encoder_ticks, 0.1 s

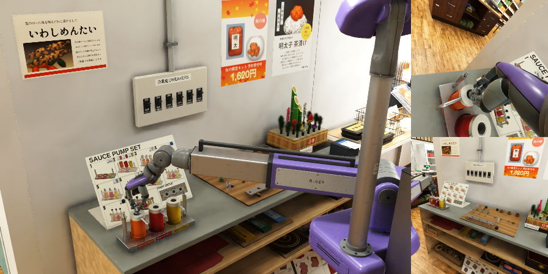R joints -54 92 239 1 -55 -2, 519 686 152, 0 0 -100, 56 83 0, 12, tips 15 33 121, 23 60 122, 5 60 122, -8 28 65, -16 31 57. Torso joints 630. Base. Camera -790 948 925, 86 -35 -36, -38 -92 0
1430,3094,239,2064,1422,2022,12,15,33,121,23,60,122,5,60,122,-8,28,65,-16,31,57,630,0,0,2048

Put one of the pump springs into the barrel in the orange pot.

1430,3088,239,2064,1428,2022,0,18,53,113,21,49,119,5,49,118,-8,28,64,-16,31,58,630,0,0,2048
